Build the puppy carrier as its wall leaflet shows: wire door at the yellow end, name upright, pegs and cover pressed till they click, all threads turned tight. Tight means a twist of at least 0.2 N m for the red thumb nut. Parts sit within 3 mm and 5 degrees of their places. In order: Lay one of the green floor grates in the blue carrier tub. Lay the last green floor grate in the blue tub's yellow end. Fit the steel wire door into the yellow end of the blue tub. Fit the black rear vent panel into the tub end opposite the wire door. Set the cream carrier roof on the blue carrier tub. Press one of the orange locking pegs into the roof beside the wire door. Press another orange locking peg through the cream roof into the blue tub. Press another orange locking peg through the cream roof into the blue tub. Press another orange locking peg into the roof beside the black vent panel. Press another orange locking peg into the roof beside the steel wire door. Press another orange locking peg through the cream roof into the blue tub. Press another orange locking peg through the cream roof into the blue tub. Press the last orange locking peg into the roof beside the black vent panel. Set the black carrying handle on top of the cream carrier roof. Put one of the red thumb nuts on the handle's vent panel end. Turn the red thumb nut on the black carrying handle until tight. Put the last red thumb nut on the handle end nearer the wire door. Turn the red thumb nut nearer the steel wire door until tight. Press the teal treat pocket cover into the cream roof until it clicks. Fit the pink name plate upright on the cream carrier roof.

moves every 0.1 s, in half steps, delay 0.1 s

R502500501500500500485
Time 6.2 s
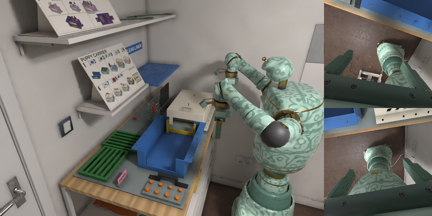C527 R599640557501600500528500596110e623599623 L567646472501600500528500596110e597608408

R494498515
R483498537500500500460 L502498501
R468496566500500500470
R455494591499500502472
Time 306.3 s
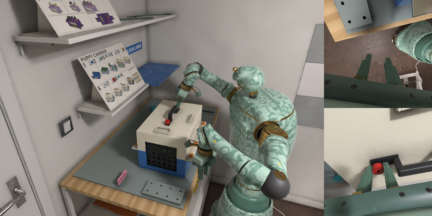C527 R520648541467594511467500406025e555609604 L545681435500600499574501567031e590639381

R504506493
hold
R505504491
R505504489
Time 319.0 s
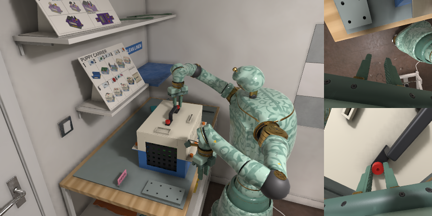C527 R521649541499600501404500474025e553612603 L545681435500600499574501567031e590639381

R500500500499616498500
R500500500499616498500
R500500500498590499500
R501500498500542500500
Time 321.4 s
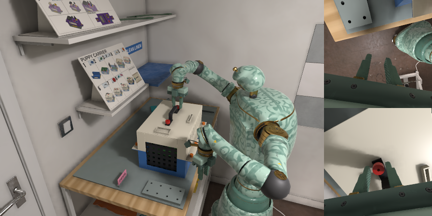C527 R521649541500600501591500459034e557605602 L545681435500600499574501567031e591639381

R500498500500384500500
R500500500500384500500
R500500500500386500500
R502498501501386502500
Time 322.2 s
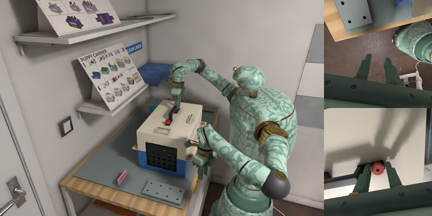C527 R521649541500600500521500598023e559602602 L545681435500600499574501567031e591639381

hold
R500500500500510500496
R500500500500550500500
R500500500500592500500
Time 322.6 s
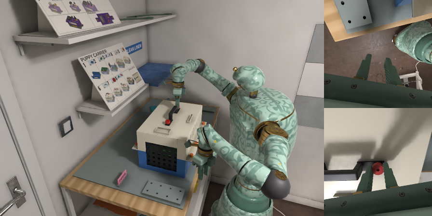C527 R521649541500600500523500597023e559602602 L545681435500600499574501567031e591639381

R500500500500612500500
R500500500498616499500
R500500500498616499500
R500500500501614498500
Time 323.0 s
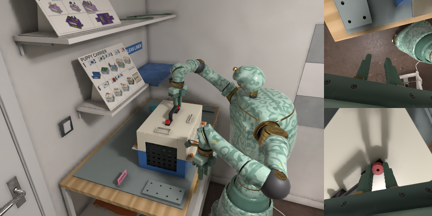C527 R521649541499600500588500548023e558603602 L545681435500600499574501567031e591639381

R500500500501616498500
R500500500498616499500
R502500501498614499500
R502500501500616500500
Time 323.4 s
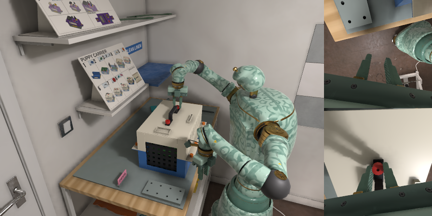C527 R521649541500600500594500465023e557605602 L545681435500600499574501567031e591639381

R502500501500616500500
R502500501500614500500
R502500501499614498500
R502500501499616498500
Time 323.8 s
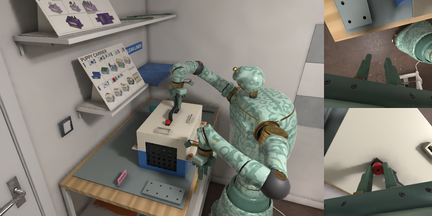C527 R521649541500600501533501406023e556606603 L545681435500600499574501567031e591639381

R502500501500616500500e491518502
R502500501500616500500
R500500500498614499500
R500500500498614499500
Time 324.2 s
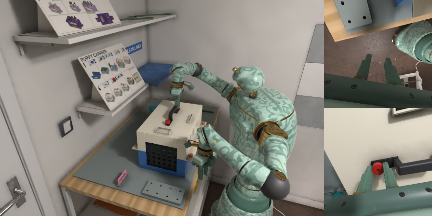C527 R521649541500600500449500414023e554610603 L545681435500600499574501567031e590639381

R500500500498616499500
R500500500501616498500
R500500500499618498500
R500500500498616499500
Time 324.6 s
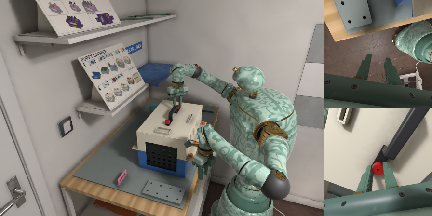C527 R521649541500600500401500484023e553613603 L545681435500600499574501567031e590639381

R502500501500616500500
R502500501500606500500
R502500501498566499500
hold
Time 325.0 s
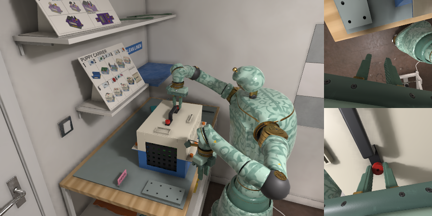C527 R521649541500600500416500554023e552615603 L545681435500600499574501567031e590639381

hold
R500500500501500498500
hold
hold
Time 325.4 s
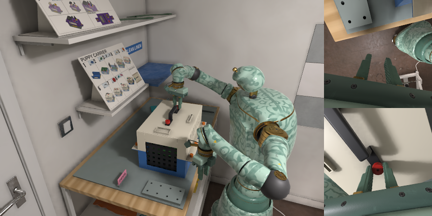C527 R521649541500600500423500563023e552615603 L545681435500600499574501567031e590639381

R502500501499452502510
R501500502499404502500
R501500502500386500500
R502498501500386500500
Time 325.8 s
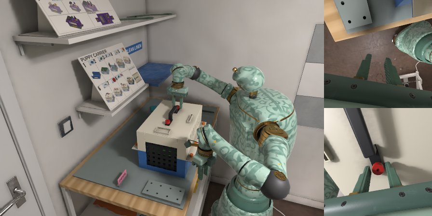C527 R521649541500600499402500522033e553613603 L545681435500600499574501567031e590639381

R502498499500384500500
R502500499499384502500
R500500500499384502500
R501498502501386502500
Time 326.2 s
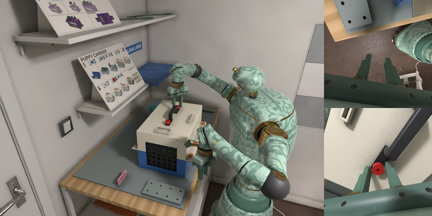C527 R521649541500600499421500439033e554610603 L545681435500600499574501567031e590639381

R502498501501386502500
R502500499500384500500
R500498500500384500500
R500498500499386502500
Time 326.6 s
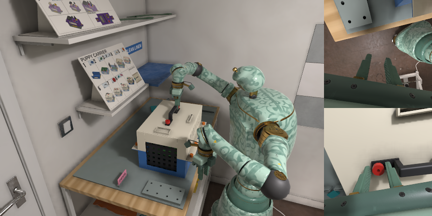C527 R521649541501600500495500400033e556607603 L545681435500600499574501567031e590639381

R502500501499384502500
R502498501500384500500
R500498500502384501500
R500500500501386502500
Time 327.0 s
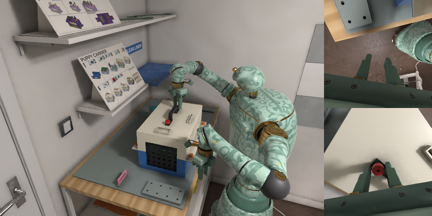C527 R521649541501600500574500432033e557605602 L545681435500600499574501567031e590639381

R502500499499386502500
R502498501500384500500
R502498501500386500500
R500498500500384500500
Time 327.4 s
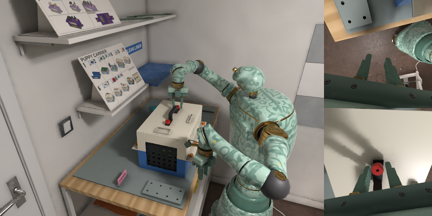C527 R521649541500600501599500512033e558604602 L545681435500600499574501567031e590639381

R500500500500384500500
R502500501500384500500
R502498501499384502500
R502498501499392502486
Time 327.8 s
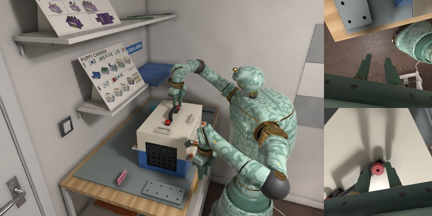C527 R521649541500600500554500584033e559603603 L545681435500600499574501567031e590639381

R502500501502434501500
hold
R500500500500496500500
R500500500500508500500
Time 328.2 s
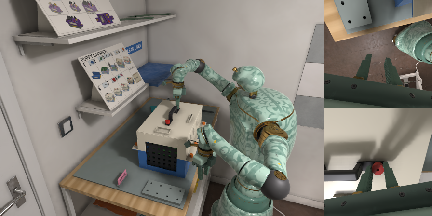C527 R521649541499600500516500599025e559602603 L545681435500600499574501567031e590639381

R500500500500550500500
R500500500500592500500
R500500500500610500500
R502500501500614500500
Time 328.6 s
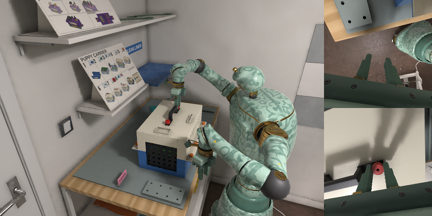C527 R521649541499600500558500581025e558603602 L545681435500600499574501567031e590639381

R502500501498618499500
R502500501498614499500
R502500501499616498500
R502500501499616498500
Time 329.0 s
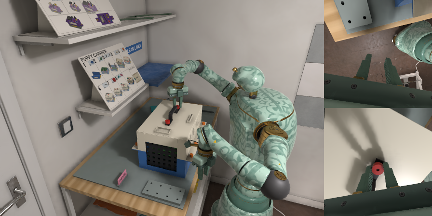C527 R521649541500600501600500508025e557604602 L545681435500600499574501567031e590639381

R502500501500616500500
R502500501501616498500
R502500501501616498500
R502500501500616500500
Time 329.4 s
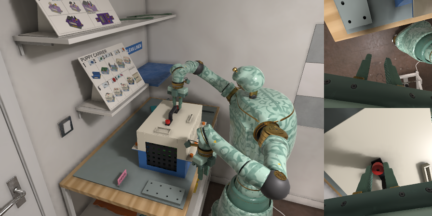C527 R521649541500600500570500428025e557606603 L545681435500600499574501567031e590639381

R502500501500616500500
R502500501498614499500
R502500501498614499500
R502500501499616498500
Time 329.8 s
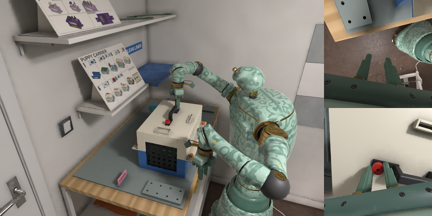C527 R521649541500600500490500401025e556608603 L545681435500600499574501567031e590639381

R502500501499616498500e491516502
R502500501500614500500
R502500501500616500500
R502500501498618499500
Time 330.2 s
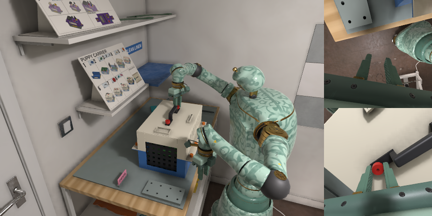C527 R521649541500600500417500444025e554611603 L545681435500600499574501567031e591639381

R502500501498614499500
R502500501498616499500
R500500500499616498500
R500500500499608498500
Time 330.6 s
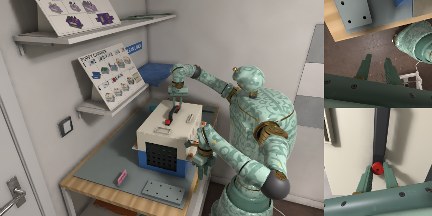C527 R521649541500600500404500527025e553614603 L545681435500600499574501567031e591639381

R500500500500568500500
R500500500500524500500
hold
hold
